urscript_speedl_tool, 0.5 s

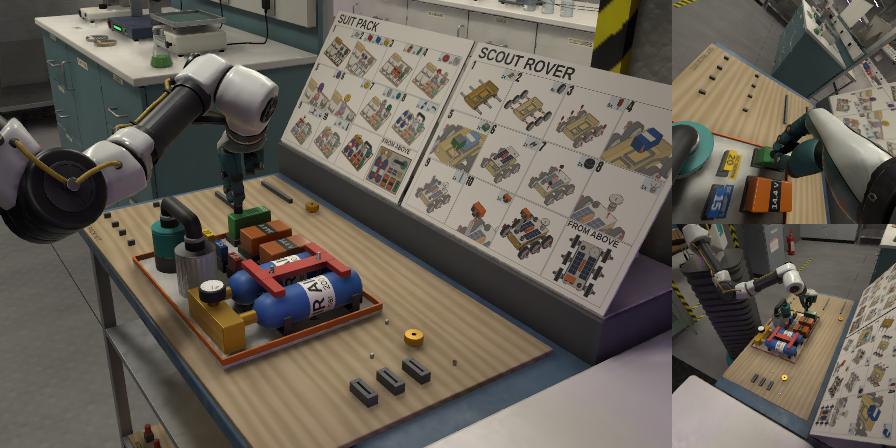R -166 452 1103, 2 100 4, -30 -3 95, 2, tips 15 37 124, 24 52 125, 6 55 126, -10 43 56, -22 42 51. Base. Camera 535, 0 42 91, 100 0 0

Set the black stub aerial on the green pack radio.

speedl(in_tool([0.001, 0.004, 0.001, 0.06, -0.07, 1.83]), a=5)
rq_move(255)
set_thumb([0.000, 0.000, 0.000])
set_index([0.000, 0.000, 0.000])
set_middle([0.000, 0.000, 0.000])
set_ring([0.000, 0.000, 0.000])
set_little([0.000, 0.000, 0.000])
set_base([0.000, 0.000, 0.000])
